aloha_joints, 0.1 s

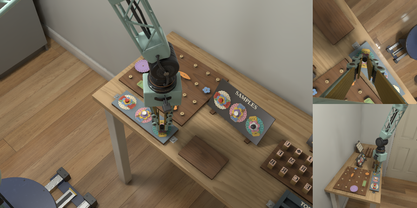R joints 36 50 110 0 19 99, 620 -423 49, 0 0 -100, -71 71 0, 15. Torso joints 207. Base. Camera 75 -903 1185, 43 40 -81, 67 -74 -1
[0.623, 0.877, 1.929, 0.006, 0.335, 1.729, 0.09, 0.207, 0.000, 0.000, 0.000]

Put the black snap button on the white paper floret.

[0.623, 0.878, 1.928, 0.006, 0.335, 1.729, 0.15, 0.207, 0.000, 0.000, 0.000]
